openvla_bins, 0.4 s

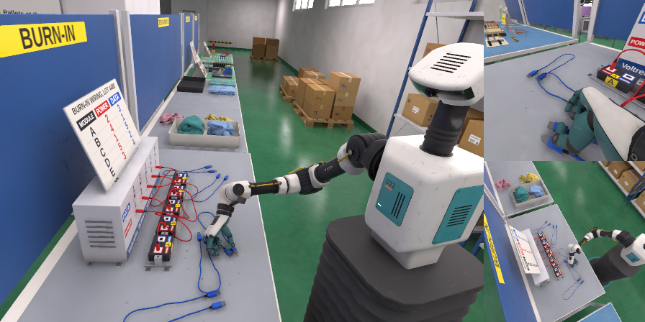R -67 333 1039, 28 96 -3, -80 21 -57, 13, tips 21 27 105, 17 67 108, 7 43 74, -10 41 66, -21 39 59. Base. Camera 1619, 8 -89 -44

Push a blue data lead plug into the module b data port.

121 128 122 128 128 128 35 125 128 128 128 128 128 128 128 128 128 128 128 128 128 128 128 128 128
